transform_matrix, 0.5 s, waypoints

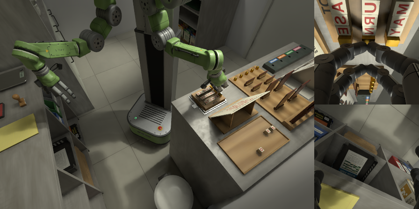R 503 -252 119, 0 0 -100, 0 100 0, 126, tips 18 -74 147, 18 74 147, -18 74 147, -18 -74 147. L 72 464 77, -38 25 -89, -55 -83 0, 0, tips 18 7 147, 18 -7 147, -18 -7 147, -18 7 148. Base. Camera 750 458 736, -52 -30 -80, -45 89 -4
right matrix: -1.000 0.000 -0.002 0.503 0.000 1.000 0.001 -0.252 0.002 0.001 -1.000 0.119; gripper: 0.126; thumb: 0.018 -0.074 0.147; index: 0.018 0.074 0.147; middle: -0.018 0.074 0.147; ring: -0.018 -0.074 0.147
left matrix: 0.744 -0.552 -0.377 0.072 -0.490 -0.834 0.255 0.464 -0.455 -0.005 -0.891 0.077; gripper: 0.000; thumb: 0.018 0.007 0.147; index: 0.018 -0.007 0.147; middle: -0.018 -0.007 0.147; ring: -0.018 0.007 0.148
base: 0.000 0.000 0.000

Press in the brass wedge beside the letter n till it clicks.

right matrix: -1.000 0.000 -0.001 0.503 0.000 1.000 0.000 -0.252 0.001 0.000 -1.000 0.119
left matrix: 0.737 -0.557 -0.382 0.070 -0.496 -0.830 0.253 0.463 -0.459 0.003 -0.889 0.059; thumb: 0.018 -0.009 0.138; index: 0.018 0.019 0.133; middle: -0.018 0.020 0.132; ring: -0.018 -0.020 0.132
